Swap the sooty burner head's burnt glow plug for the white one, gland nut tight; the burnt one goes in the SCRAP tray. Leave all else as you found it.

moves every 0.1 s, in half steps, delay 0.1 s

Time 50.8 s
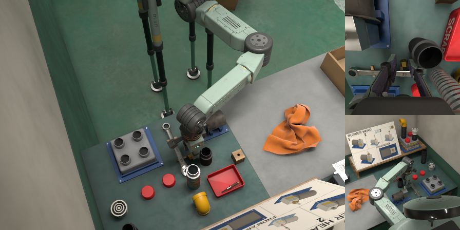C559 R500783377500600500541500409029e559728446

R498496499
hold
hold
hold
R498506496
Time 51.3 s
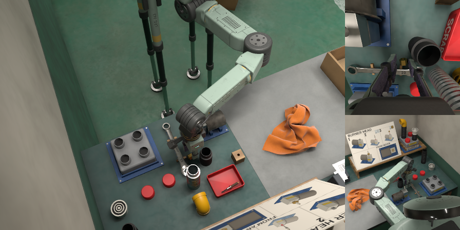C559 R500782377500600500543500410029e558727446

R498512493
R498520496
R500526500
R500524500
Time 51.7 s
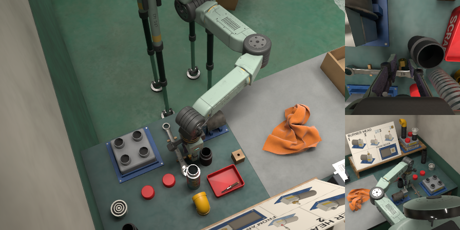C559 R500785376500600500543500410029e558728445

R500518500
R499510502
hold
R497502508
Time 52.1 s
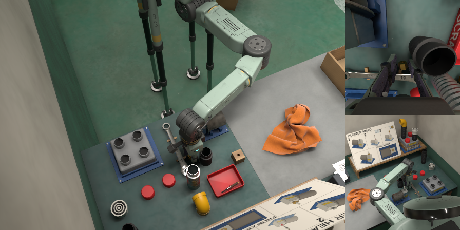C559 R500788376500600500543500410029e558730445

R496502512
R494500511
R496500509
hold
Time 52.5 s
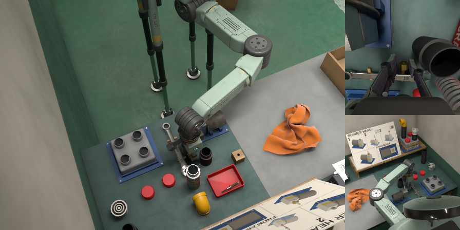C559 R499789378500600500544500410029e559730446

R499500502
R500500500500500500471
hold
hold
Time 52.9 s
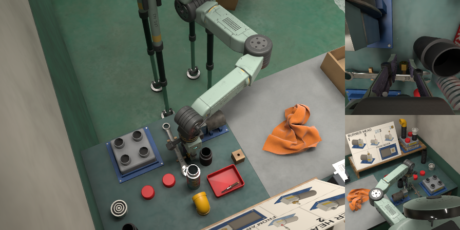C559 R498789378500600500543500410026e559730446

hold
hold
hold
hold
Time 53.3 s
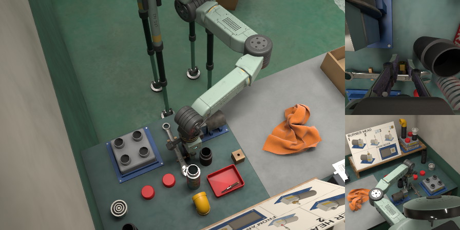C559 R499789378500600500543500410021e559730446

hold
R500478500
R500454500
R500428500
R500414500
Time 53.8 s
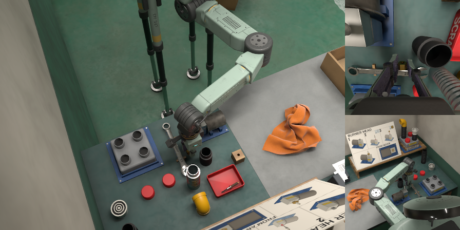C559 R499782378500600499544500410021e559728446

R502404501498504499500
R512410504496512499500
R540434513482540494500
R569464521468568489500e577498567
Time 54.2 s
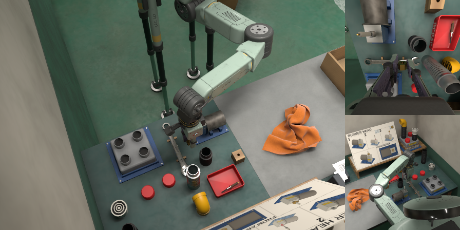C559 R500763379500600496536496407021e558718447

R585492526460584483500
R590512527458588476500
R591518528458588466500
R590518529459584457500
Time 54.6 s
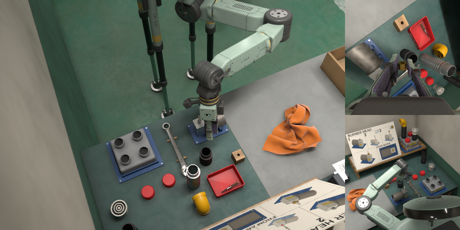C559 R519762385504593464473467410021e577720466

R591518528460582450500
R589518528460576446500
R590520529461572439500
R586524529462564434500
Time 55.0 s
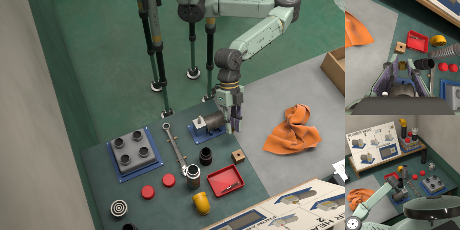C559 R538766392507576435416469455021e591728496

R566534522470548446500
R545546516480530463500
R526556509489516477500
R510556503496506489500
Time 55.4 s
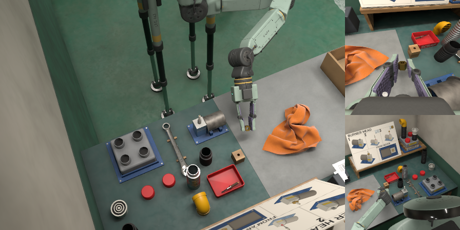C559 R551774396508559419401497488021e595736521

R503548500
R500534500
R500518500
R502508501
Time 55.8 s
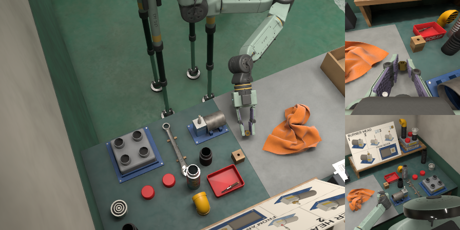C559 R552783396509557418401500490021e594744523

hold
hold
hold
R500508500
R500514500
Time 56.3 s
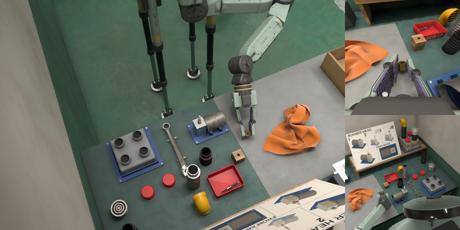C559 R552784397509558419401500489021e594744523

R500516497
R501514498500500500511
R500508500
hold
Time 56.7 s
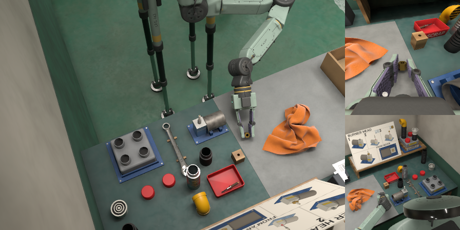C559 R552787396509557419401500489021e594747523

hold
hold
hold
R502484501
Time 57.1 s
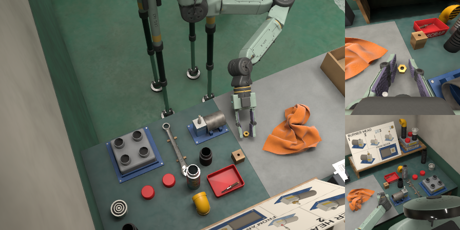C559 R552787396509557418401500490031e594747523

R502464501502498504500
R501448498509490514503
R501446498517480527512e503452472
R498466499529466541500
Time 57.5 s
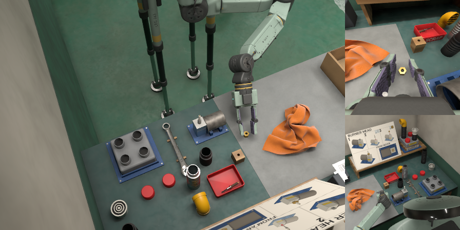C559 R552780396509560420401496486033e594740522

R500486500538450553500
R500496500541442553500
R500496500541438548500
R498494499542434544500
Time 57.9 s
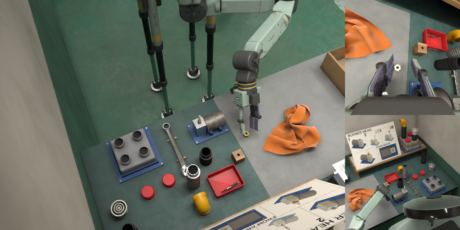C559 R552775396507578437415472456044e594733510

R498494499544430538500
R500496500543428529500
R502494501543428522500
R502496501543430517500
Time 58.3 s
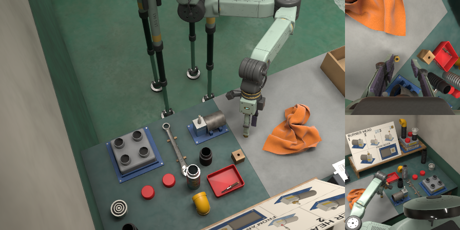C559 R552774396503596472466475409044e591726494

R500498500537436510500
R500510500524460505500
R500520500509484502500
R500516500503496500500
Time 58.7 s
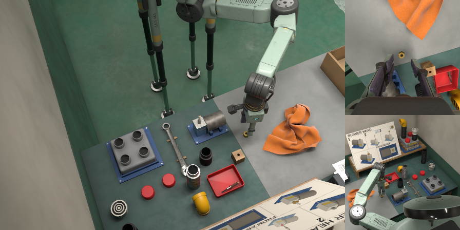C559 R552774397500600499510499401044e585722481

R500508500
R500502500
hold
hold
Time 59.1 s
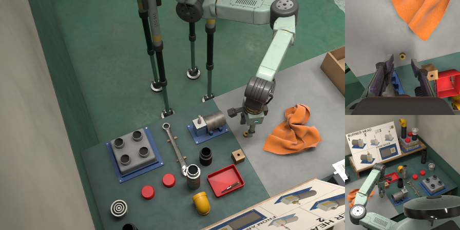C559 R552776397500600500512500401044e585722480

R498516499500506500488
R497532500500510500500
R499544502500508500500
R500546500
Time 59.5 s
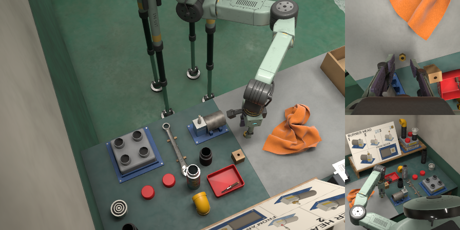C559 R552781397500600500508500400035e586724480

R500540500
R500530500
R500514500
R500504500
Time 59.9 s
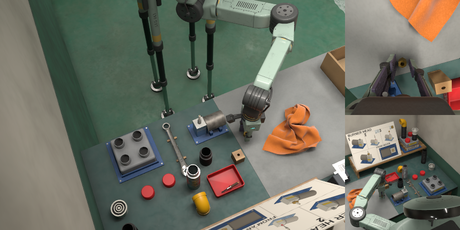C559 R552789397500600500507500400032e586728480

hold
R500500500500500500468
hold
hold
hold
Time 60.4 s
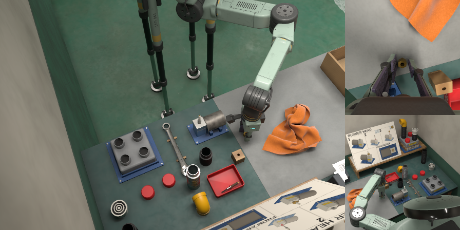C559 R552789397500600500507500400029e586729480

hold
hold
hold
hold
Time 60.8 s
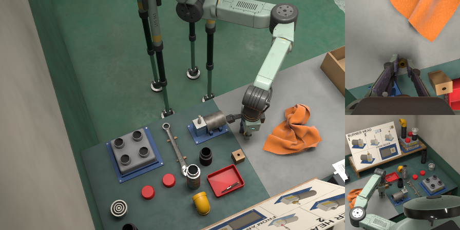C559 R552789397500600500507500400018e586729480

R500478500
R497452500500494500500
R479428502500474500500
R456418505500452500500
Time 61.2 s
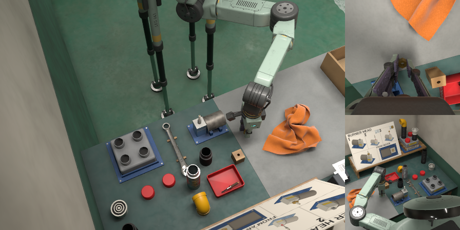C559 R551782397500600500512500401018e586726480

R438420506500430500500
R426428510500416500500
R418428509502406501500
R420430510502406501500
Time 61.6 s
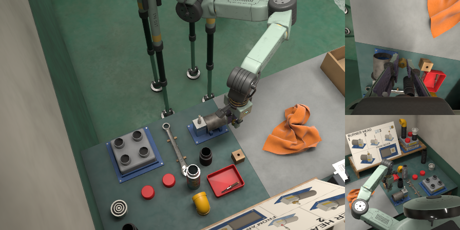C559 R537765398500600499563499422018e582714477

R421428509502406501500
R418430509500406500500e463460473
R418430509500404500500e463472470
R426442510502410501500e465480469
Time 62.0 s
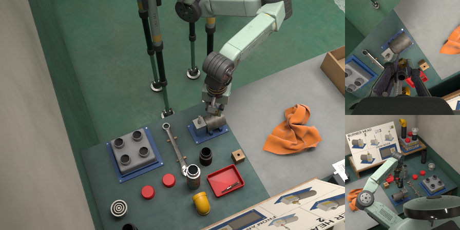C559 R519749400501600500598499482018e574702472

R442480507502430501500e476490475
R462524504500454500500e491502486
R484540501500478500500
R494532501
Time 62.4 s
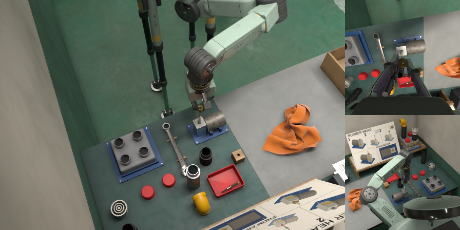C559 R508746401501600500597499525018e568699467

R500518500
R500510500
R500506500
R500504500
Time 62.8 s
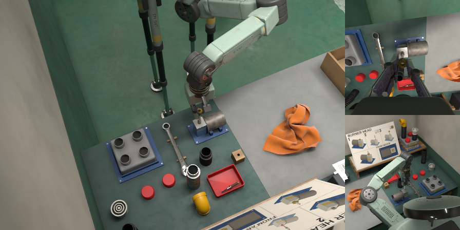C559 R508751401500600500596500528018e569701466

hold
hold
R500510500
R500520500
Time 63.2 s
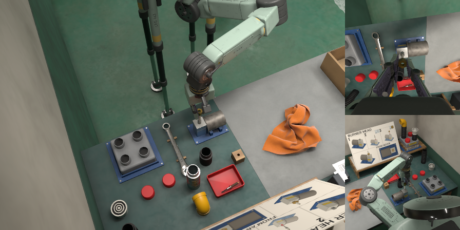C559 R508752401500600500596500528018e569701466

R500524500
R500524500
R500526500
R500528500
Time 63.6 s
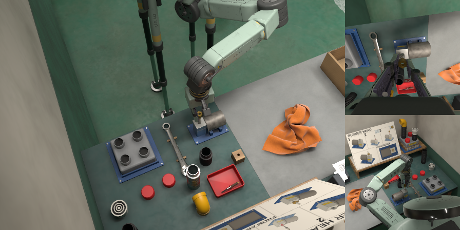C559 R508757401500600500596500528018e570703466

R500532500499500502500
R500532500
R500528500
R500522500
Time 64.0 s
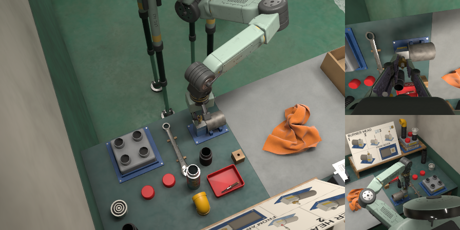C559 R508763401500600500596500528018e571706465

R500512500
hold
hold
R500504500500538500500
R500504500500576500500
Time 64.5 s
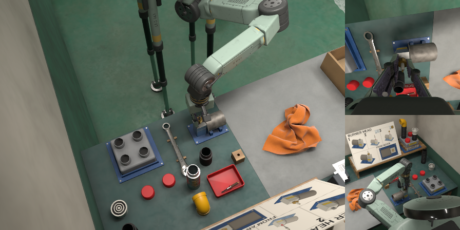C559 R508766401500600500596500528018e571707465

R500504500500596500500
R500504500500604500500
R500504500500606500500
R500504500500608500500
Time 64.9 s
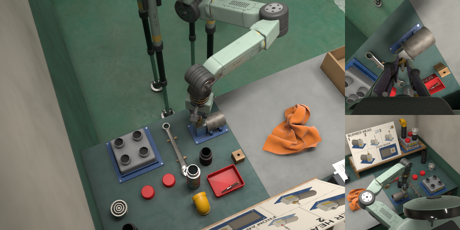C559 R508766401500600500593500463018e572712464

R500504500500608500500
R500504500500608500500
R500504500500610500500
R500504500500608500500
